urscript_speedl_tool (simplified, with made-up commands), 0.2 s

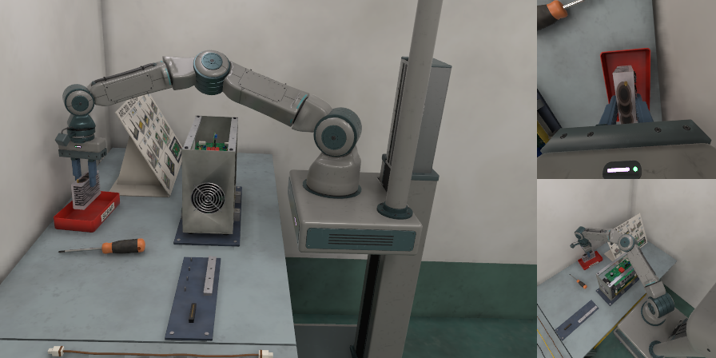R -467 530 1219, 0 100 0, -100 0 9, 29. Base. Camera 639, 2 38 93, 100 -6 0

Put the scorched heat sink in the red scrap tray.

speedl(in_tool([-0.015, 0.005, 0.019, 0.01, 0.01, -0.01]), a=5)
rq_move(207)
set_base([0.000, 0.000, 0.00])
